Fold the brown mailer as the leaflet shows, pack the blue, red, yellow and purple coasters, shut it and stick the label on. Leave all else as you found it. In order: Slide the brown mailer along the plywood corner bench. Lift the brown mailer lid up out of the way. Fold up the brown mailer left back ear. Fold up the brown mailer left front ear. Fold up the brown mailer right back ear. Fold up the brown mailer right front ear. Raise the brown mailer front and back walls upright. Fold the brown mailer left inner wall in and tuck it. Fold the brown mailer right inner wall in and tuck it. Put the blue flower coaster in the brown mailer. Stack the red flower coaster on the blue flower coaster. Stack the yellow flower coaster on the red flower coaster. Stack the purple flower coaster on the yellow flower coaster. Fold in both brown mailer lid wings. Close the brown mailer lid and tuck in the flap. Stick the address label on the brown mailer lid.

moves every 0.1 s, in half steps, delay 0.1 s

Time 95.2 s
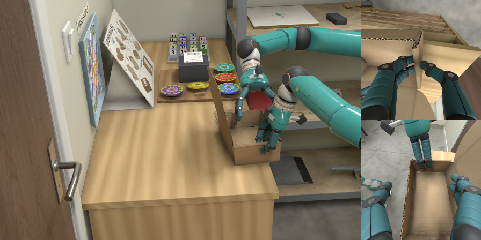C529 R554674579510562422402493482124t500429646i512570647m488570647e605647672 L552685543469595509508512401003t500506644i512485646m488486646e604638473

R494500600501502494500t500490497i500509497m500510497
R491506600499502496500t500496498i500504499m500504499e526496538
R484514598496500495500t500487493i500512494m500512494e522500529 Lt500480489i500515494m500518493
R476522591495502496500t500498499i500502499m500502499
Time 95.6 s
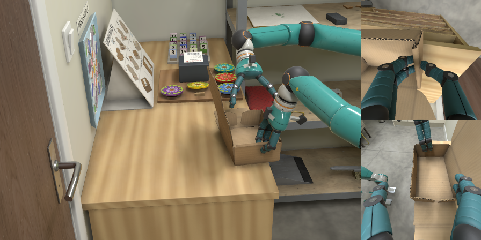C529 R553675599511561421401497484126t500422644i512577645m488577645e611647679 L552685543469595509508512401003t500506644i512485646m488486646e604638473

R467534573495502496500t500491494i500508494m500508494
R459546552498502497500t500485489i500515490m500514490
R453562518498502497500t500480484i500522486m500521486
R452568494t500485487
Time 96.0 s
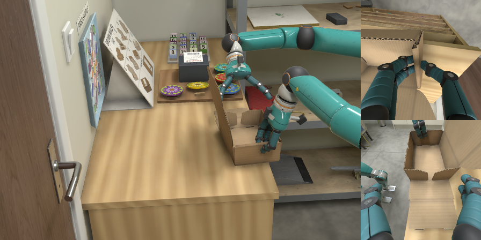C529 R544685613511557419401499485126t500405633i512593635m488592635e610653678 L552685543469595509508512401003t500506644i512485646m488486646e604638473

R470546490i500509493m500510493
R489516496
hold
hold
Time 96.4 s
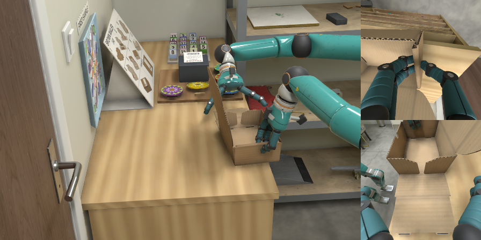C529 R540691612511557419401499485126t500398626i512602629m488602629e607656673 L552685543469595509508512401003t500506644i512485646m488486646e604638473

R503510460499500498500t500501500i500499500m500499500 L500506497
R505520421t500504503i500497502m500497502e491510482 L500504497
R509520413497500500500t500503503i500496502m500496502e488508481 L500502497
R508510428t500508508i500490506m500490506e493510485
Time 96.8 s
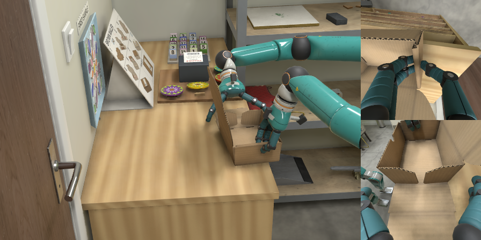C529 R541694599512556418401499485126t500400627i512598631m488598631e605658670 L552685543469595508508512401003t500506644i512485646m488486646e604638473

R507502457t500511510i500488508m500487508e496506491
R503500485t500512510i500488509m500488509
R500498497t500514510i500502499m500489508
R502500496t500505502i500495502m500498501
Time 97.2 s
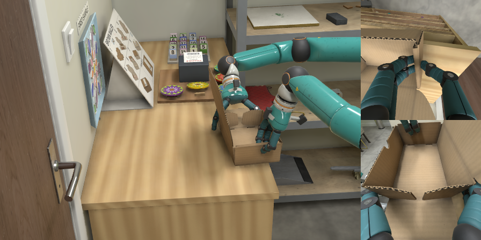C529 R542694593511556418401499486126t500410637i512590637m488587639e604659669 L552685543469595508508511401003t500506644i512485646m488486646e604638473

Ri500494503m500500499
R499500496t500500499i500491504
Rt500504502i500490505m500497501
Rt500504503i500492505
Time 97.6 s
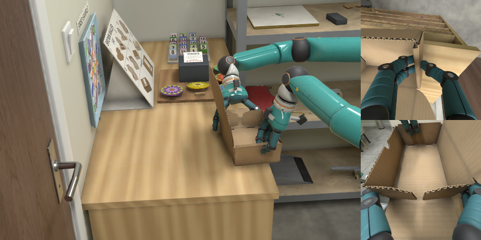C529 R542694593511556418401499486126t500413637i512586638m488584640e604659669 L552685543469595508509511401003t500506644i512485646m488486646e604638472

R502500496i500495504
R501498494t500504503i500496503
L500502503
hold
hold
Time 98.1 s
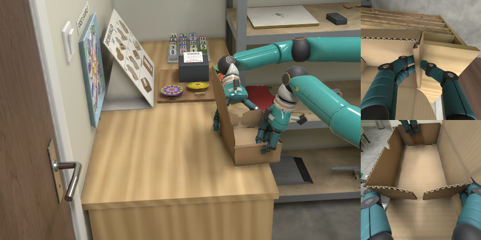C529 R542694593511556418401499486126t500414638i512586639m488581641e604658669 L552685542469595508509511401003t500506644i512486646m488486646e604638472

hold
Lt500483491i500511496m500513496
L500502503t500486493i500509497m500510497
Lt500489495i500507498m500509498
Lt500490496i500506498m500508498
L498502501t500491496i500505498m500507498
L500502500t500492496i500504498m500506498
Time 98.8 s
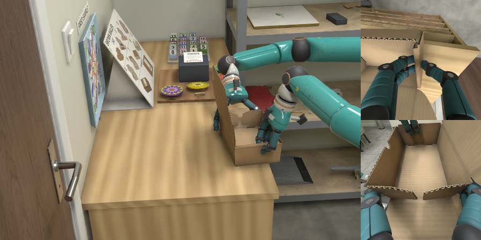C529 R542694593511556418401499486126t500414639i512586639m488581641e604659669 L552685542469595508509511401004t500507645i512485646m488486647e604638472

Li500503499m500505499
Lt500492497
Lt500493497m500504499
Li500503499
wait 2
R500496497500500497500
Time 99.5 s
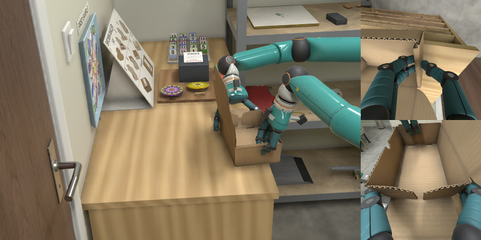C529 R542694593512556418401499485126t500415639i512585640m488581641e604659669 L552685542469595508509511401005t500508645i512485646m488486647e604638472

R502494499498500494500 Li500502499
R502492499500500493500
R500492500498500491500t500501501
R500490500498500491500t500501500i500499501
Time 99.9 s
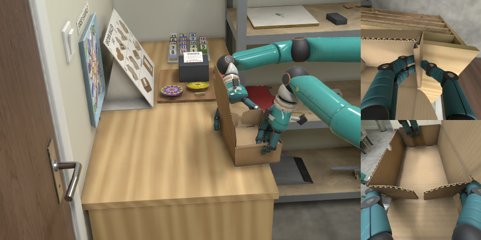C529 R542692593514555417401502485126t500416640i512585640m488581641e604658668 L552685542469595508509511401005t500508645i512484646m488486647e604638472

R500492500498500491500t500499499i500501499m500501499
Rt500497498i500503498m500503498
Rt500496497i500503497
Rt500497498m500503498
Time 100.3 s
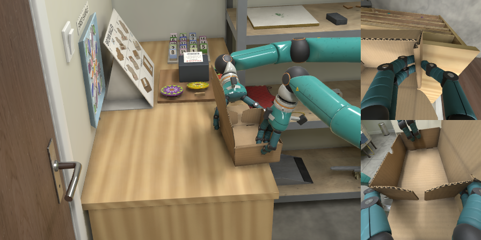C529 R542691593516553417401507485126t500413638i512588638m488583640e603658667 L552685542469595508509511401005t500507645i512484646m488486647e604638472

Ri500501500m500500501
Rt500498499i500502499
hold
Ri500499501m500500501
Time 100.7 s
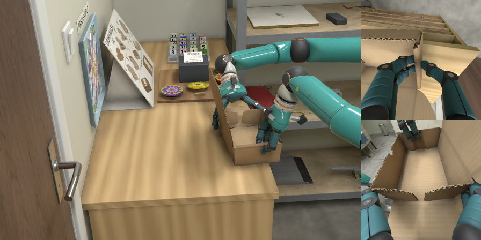C529 R542691593516553417401507485126t500410636i512590636m488584641e603658667 L552685542469595508508511401005t500507645i512484646m488485647e604638472

Rt500505503i500494503m500498501
hold
Rt500506503i500494503m500497501
hold
Rt500503502i500497502
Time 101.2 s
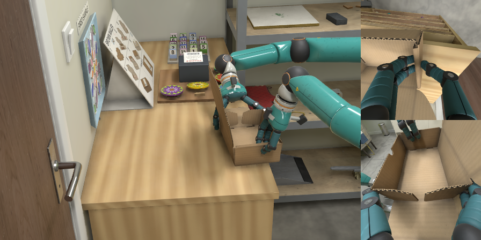C529 R542691593516553417401507485126t500413638i512587638m488582642e603658667 L552685542469595508508511401005t500507645i512484646m488485647e604638472

hold
R500500497
hold
hold
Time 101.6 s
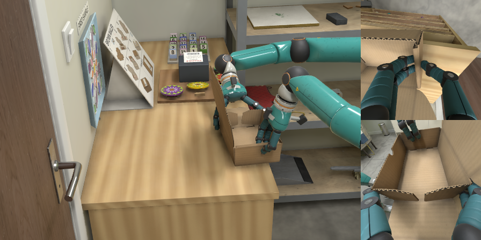C529 R542691593516553417401507485126t500413638i512586638m488581642e603658666 L552685542469595508508511401005t500507645i512484646m488485647e604638472

R500500497
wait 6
R499502496
R501502494
R501502494
hold
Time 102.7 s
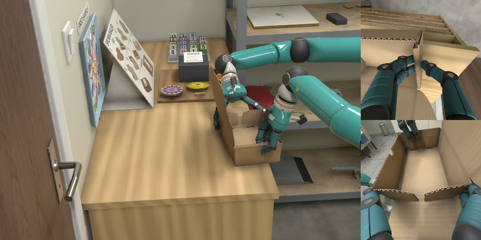C529 R542691593516553417401507485126t500413638i512586638m488581642e603658666 L552685542469595508509511401005t500507645i512484646m488485647e604638472

R501504494
hold
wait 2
R501502492i500497502 L500502503t500490495i500505499m500508497
R502502489 L499502506t500486493i500508498m500511496
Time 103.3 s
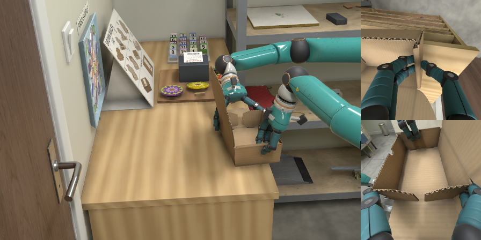C529 R542691593516553417401507485126t500413638i512586638m488581642e603658666 L552685542469595508509511401005t500507645i512484646m488486647e604638472

R500502487
R502502486 L499504508
R503502485m500499501 L497504510i500506498m500509497
R504504482 L498504511
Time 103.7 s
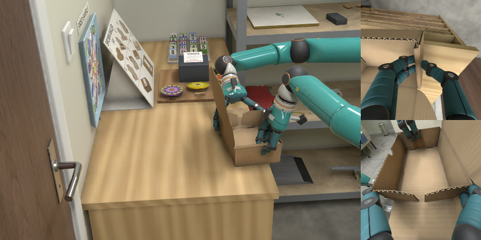C529 R542692592516553416401507485126t500412637i512587638m488581642e603659666 L552685542469595507509511401004t500508645i512486646m488487646e604638473

R503504480 L498504511i500505498m500508497
R504504479500500500500m500498501 L498504514
R503502478i500496502 L498506514
R505502476 L499506516i500503499m500507497
